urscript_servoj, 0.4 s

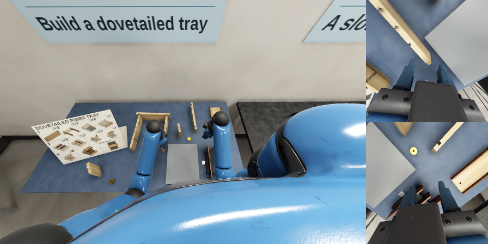R joints 14 -8 134 6 -114 -53, 384 -268 177, 21 5 -98, 66 -74 11, 50. L joints -30 8 105 1 -112 -38, 424 13 122, 1 -2 -100, -93 -36 0, 50. Torso joints 763. Base. Camera 96 -21 855, 51 -17 -84, -31 -95 0
servoj([0.2431, -0.1471, 2.3301, 0.1073, -1.9854, -0.9298]) # right
rq_move(119) # right
servoj([-0.5245, 0.1416, 1.8350, 0.0153, -1.9558, -0.6670]) # left
rq_move(119) # left
set_torso([0.763])
set_base([0.000, 0.000, 0.0000])

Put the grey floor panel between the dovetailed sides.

servoj([0.0633, -0.3990, 2.3864, 0.0582, -1.9609, -1.1683]) # right
servoj([-0.5687, -0.0844, 2.0784, 0.0383, -1.9856, -1.2526]) # left
set_base([0.000, 0.000, 0.0001])
